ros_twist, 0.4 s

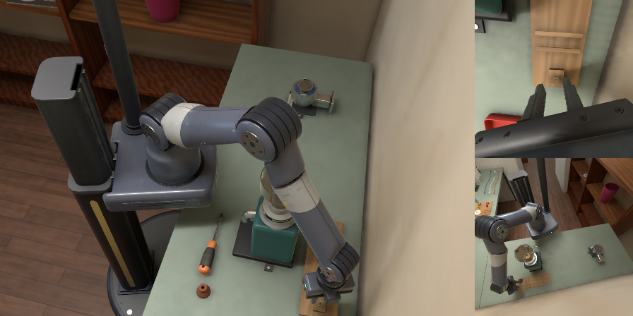R 426 -363 73, 0 2 -100, 100 8 0, 30. Base. Camera 179 -751 1164, 5 61 -79, 100 -6 1

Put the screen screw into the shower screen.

twist: {linear: {x: -0.002, y: -0.007, z: -0.003}, angular: {x: -0.01, y: 0.00, z: 0.01}}
gripper: {position: 0.030}
cmd_vel: {linear: {x: 0.000, y: 0.000}, angular: {z: 0.000}}
